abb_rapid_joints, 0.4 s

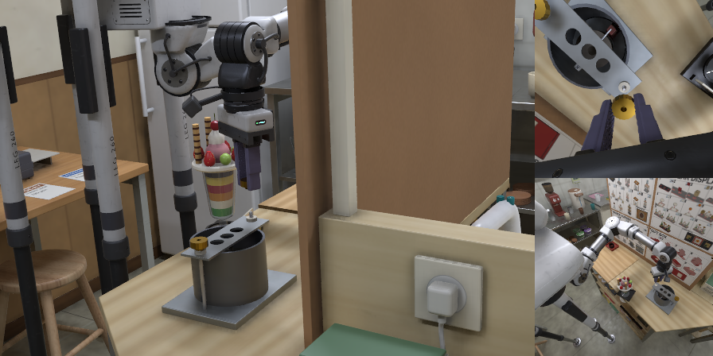R joints -5 110 89 106 71 85 -151, 547 -368 177, 0 0 -100, -78 63 0, 25. Torso joints 666. Base. Camera 1065 -1463 551, -39 87 -29, 92 39 -6
MoveAbsJ [-4.8,109.5,89.1,106.0,71.0,85.4,-151.4], vmax, fine, tool0;
g_MoveTo 24.8;
Set_torso [666.0];
Set_base [0.0,0.0,0.0];

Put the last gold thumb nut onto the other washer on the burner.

MoveAbsJ [-4.8,109.3,89.4,106.0,71.2,85.2,-151.3], vmax, fine, tool0;
g_MoveTo 0.0;
Set_base [-0.1,-0.1,0.0];
